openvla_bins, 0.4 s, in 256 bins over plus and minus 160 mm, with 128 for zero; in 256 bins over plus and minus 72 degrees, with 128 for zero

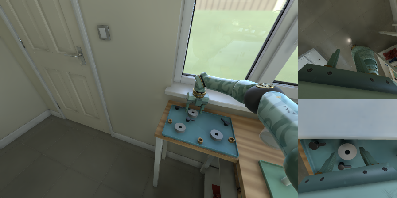R 275 73 758, 0 80 60, 99 8 -11, 74. L -496 239 224, -1 80 61, 91 -24 33, 46. Base. Head -24 37. Camera 552, 0 -80 -60

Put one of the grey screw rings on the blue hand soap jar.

128 138 135 128 128 128 171 128 128 128 128 128 128 106 128 128 128 128 128
